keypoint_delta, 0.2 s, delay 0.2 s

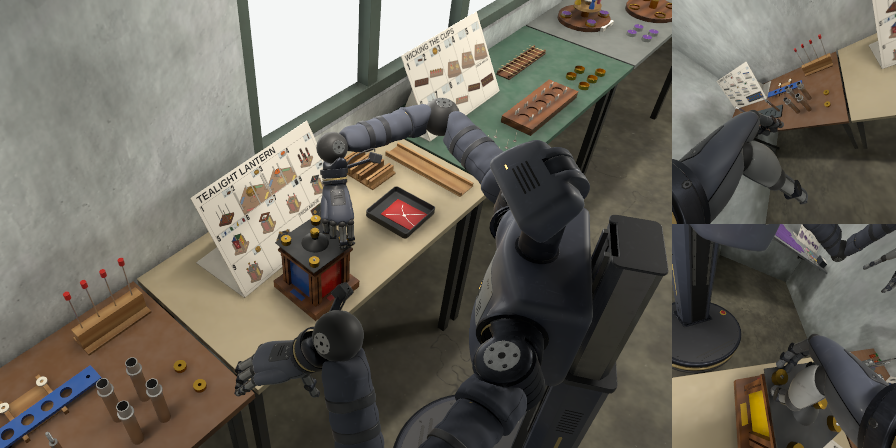R 18 1097 1070, 0 100 -1, 13 -1 -99, 27, tips 15 25 124, 24 68 126, 7 68 125, -10 40 66, -22 39 60. L -95 939 570, 0 100 0, 97 0 -26, 96, tips 15 12 123, 21 -106 124, 4 -106 125, -13 -107 122, -28 -104 102. Base. Camera 1287, 0 70 71, 100 0 0

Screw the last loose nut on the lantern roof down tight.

R500500500501500493499501509t500505500i500494500m500495500r500500500l500500500 L500500500 B500500500
